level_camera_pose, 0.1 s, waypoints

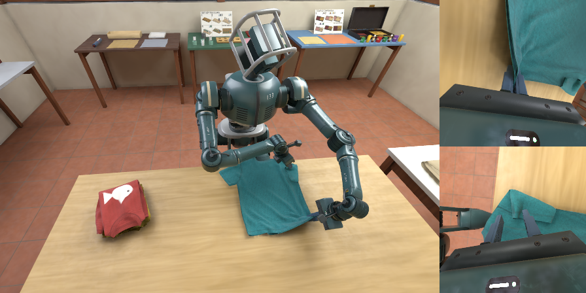R 353 788 691, 46 87 20, 41 -1 -91, 41. L 391 809 403, -34 90 26, -12 -32 94, 3. Base. Camera 842, 0 70 72, 100 -1 0
R588697423546587520541499409041 L598702351466590526488468594003 B500500500

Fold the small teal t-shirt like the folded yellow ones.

R591702424546587520541499409041 L599703351468591526488469594001 B500499500
